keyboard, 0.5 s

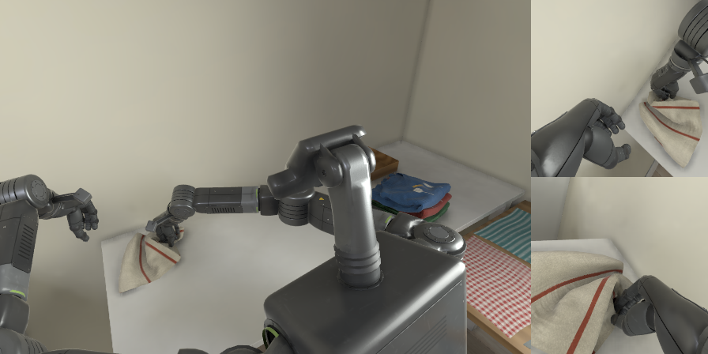R -342 659 719, -2 100 1, -82 -2 57, 0, tips 14 39 125, 21 53 126, 4 52 125, -13 47 122, -28 49 109. L -476 491 590, 0 100 5, 7 5 -100, 25, tips 15 -27 124, 21 -67 125, 4 -67 125, -12 -68 122, -28 -69 109. Base. Camera 675, -2 51 86, 100 5 0

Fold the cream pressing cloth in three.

R> d1 r6 thumb 2 8 -7 index -1 -5 -4 middle 0 -2 -1
